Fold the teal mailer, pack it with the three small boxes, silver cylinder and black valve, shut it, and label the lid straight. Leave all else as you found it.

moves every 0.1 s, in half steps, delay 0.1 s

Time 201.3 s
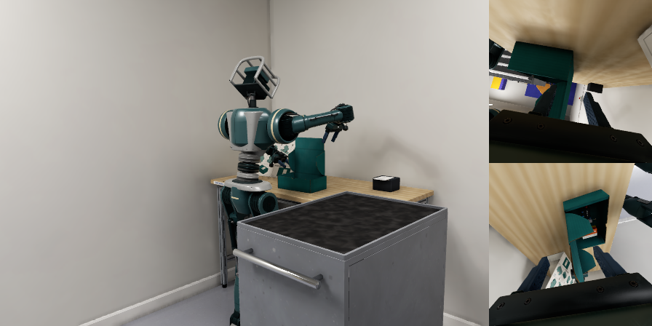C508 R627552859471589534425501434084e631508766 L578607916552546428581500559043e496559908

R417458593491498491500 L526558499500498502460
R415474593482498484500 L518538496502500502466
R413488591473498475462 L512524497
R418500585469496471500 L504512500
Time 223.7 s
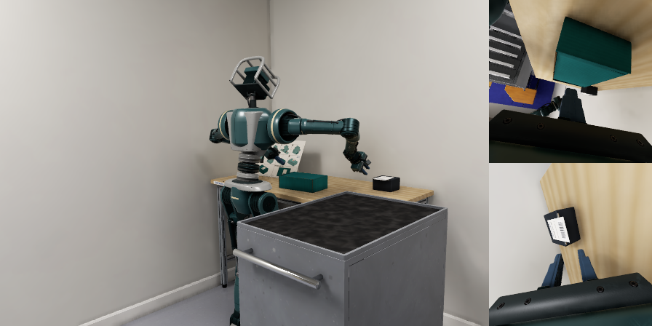C508 R683596815561559553456581460028e628529724 L565593881567556450560500580000e455545909

R527502493
hold
R500500502502500500500
R498500502
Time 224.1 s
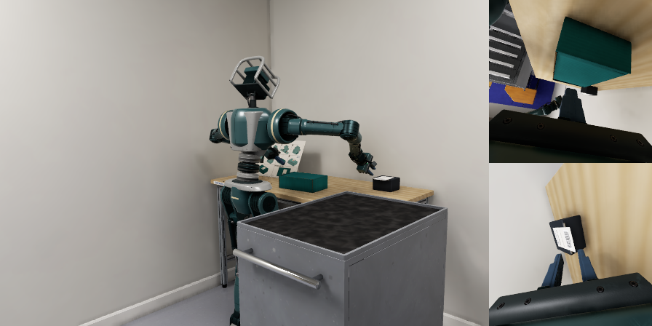C508 R687597814562558554457582462028e628530724 L565593881567556450560500580000e455545909

hold
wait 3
R498498500
hold
hold
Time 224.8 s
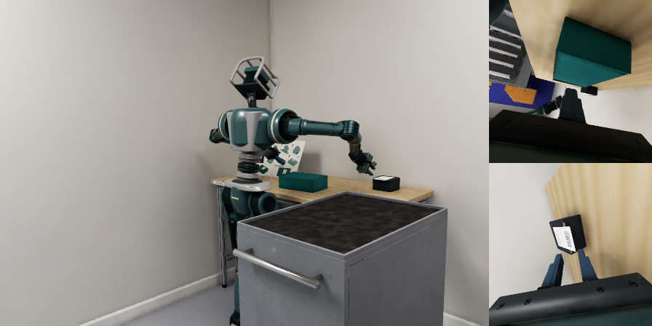C508 R687597814562557554457582462028e628530723 L565593881567556450560500580000e455545909

hold
R507508505
R515518513
R528534523500498500500e507532529
R537544528e508546541
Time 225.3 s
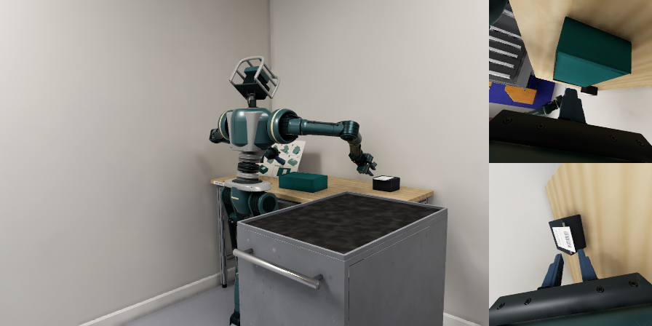C508 R688598815562557554457582462028e629531725 L565593881567556450560500580000e455545909

R539550528e504550542
R535544529500498500500e502546542
R528538523e500542536
R522528520e499534532
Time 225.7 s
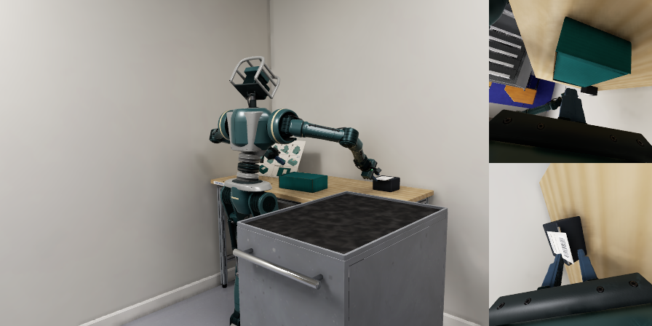C508 R696608821561558555457582461028e630541734 L565593881567556450560500580000e455545909

R515520513e498524522
R509512507e497516512
R504506504
R502502502500500500490
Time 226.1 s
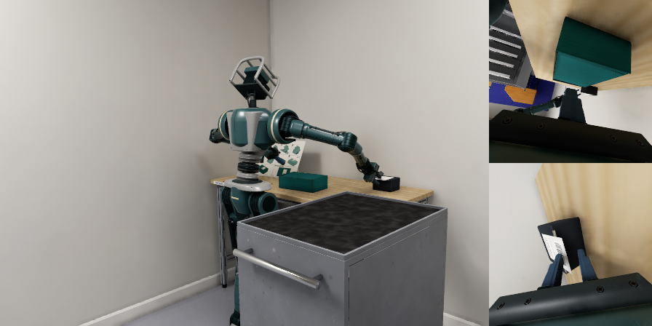C508 R700612824561558555457582461028e629546739 L565593881567556450560500580000e455545909

R502494502
R504490504500500500481
R504492504
R504494504500500500489
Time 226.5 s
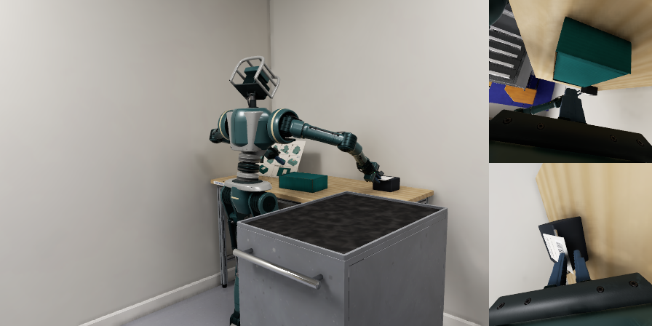C508 R700611825561557555458582461008e630545740 L565593881567556450560500580000e455545909

R504492504
R506494503
R506500503
hold
